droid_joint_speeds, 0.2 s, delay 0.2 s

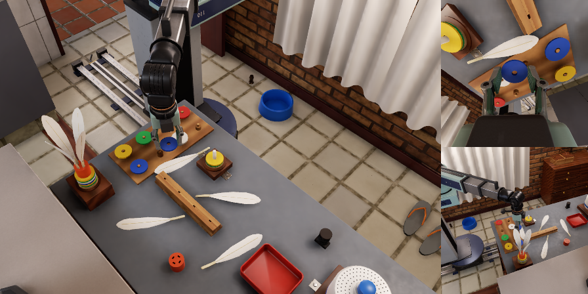R joints 49 90 106 106 0 -90 -19, 495 -506 78, 0 -1 -100, -50 -87 1, 47. Torso joints 693. Base. Camera 1089 -887 915, -45 44 -78, 70 72 1

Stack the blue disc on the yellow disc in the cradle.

[-0.29, 0.00, 0.025, 0.025, 0.00, 0.00, 0.29, 0.55, 0.000, 0.000, 0.000, 0.00]
